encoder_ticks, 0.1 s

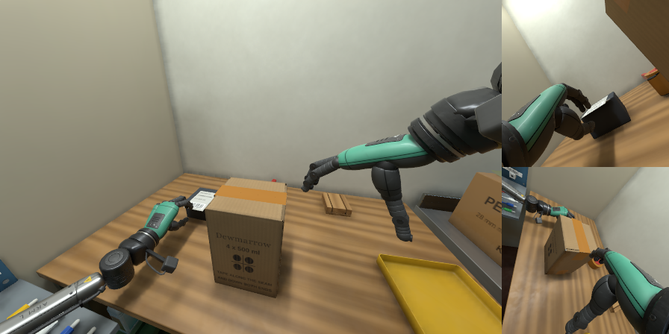R joints 76 55 -25 128 90 -97 22, 404 -151 263, 4 4 -100, 75 66 6, 96, tips 15 -28 114, 21 121 115, 4 122 116, -13 122 112, -29 118 91. L joints 31 62 -39 114 -39 -27 99, 616 224 79, 80 -17 -57, -56 13 -82, 26, tips 15 -27 125, 24 -67 125, 6 -68 126, -10 -40 66, -21 -39 59. Torso joints 205. Base. Head 1 13. Camera 173 2 438, 92 2 -40, 2 -100 0
2911,2675,1762,3508,3066,949,2302,96,15,-28,114,21,121,115,4,122,116,-13,122,112,-29,118,91,2396,2756,1606,3347,1600,1739,3178,26,15,-27,125,24,-67,125,6,-68,126,-10,-40,66,-21,-39,59,205,0,0,2048,2061,2201

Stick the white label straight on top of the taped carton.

2911,2676,1763,3508,3067,949,2301,96,15,-28,114,21,122,114,4,122,116,-13,122,112,-29,118,91,2444,2723,1577,3303,1597,1771,3166,26,15,-27,125,23,-67,126,6,-68,126,-10,-40,66,-21,-39,59,205,0,0,2048,2061,2201
